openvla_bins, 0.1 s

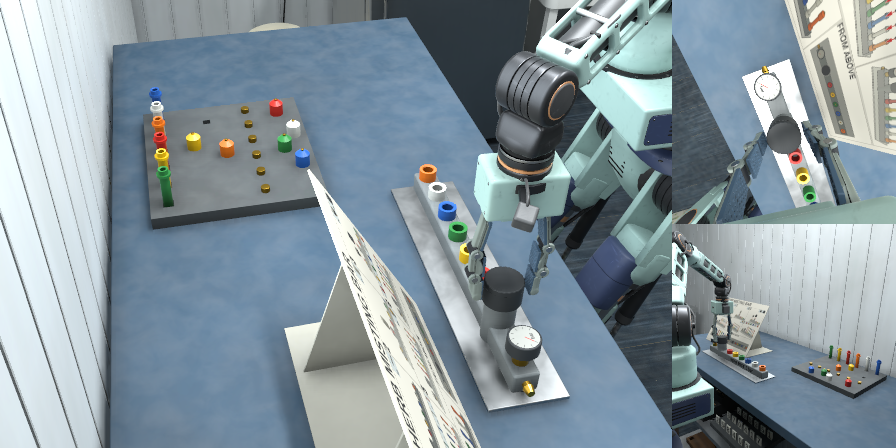R 219 73 1071, 0 78 62, -99 8 -10, 62. Base. Camera 834, -1 -78 -62

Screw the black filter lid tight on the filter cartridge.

128 128 127 128 95 102 115 128 128 128
